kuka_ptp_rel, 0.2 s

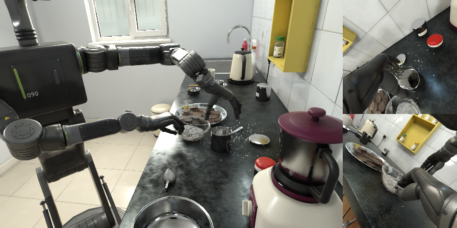R joints 60 -19 -94 66 -150 15 -147, 323 404 960, 11 57 -82, 14 80 58, 0, tips 15 41 124, 21 54 126, 4 57 125, -12 63 121, -28 53 109. L joints 79 74 -77 98 51 -85 79, 475 511 1049, 0 0 -100, -57 -82 0, 96, tips 15 9 124, 21 -103 125, 4 -103 125, -13 -104 122, -28 -102 103. Torso joints 370. Camera 980 -40 1410, -76 50 -42, 57 82 -6

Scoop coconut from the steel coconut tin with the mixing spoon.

R: GRIP(0.1)
L: PTP_REL {A1 -3.31, A2 -0.67, A3 -1.09, A4 -0.73, A5 -1.91, A6 3.28, A7 2.47}
